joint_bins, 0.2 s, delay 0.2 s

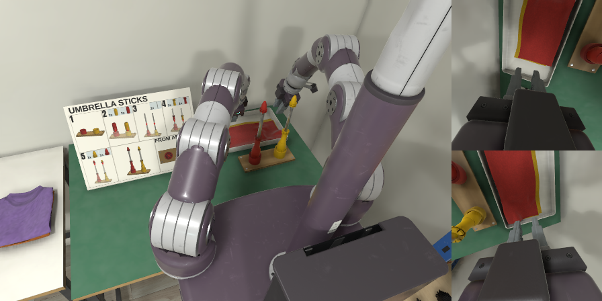R joints 18 48 21 69 20 31 -123, 589 -318 913, 28 9 -96, 96 -4 27, 24. L joints -32 65 6 57 -11 33 -52, 597 -121 911, 34 -9 -94, -94 3 -35, 24. Torso joints 746. Base. Camera -224 231 1680, 63 -26 -74, -33 -94 5

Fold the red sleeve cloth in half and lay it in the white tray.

125 112 123 133 121 139 137 65 125 106 131 141 107 127 146 65 128 128 128 128
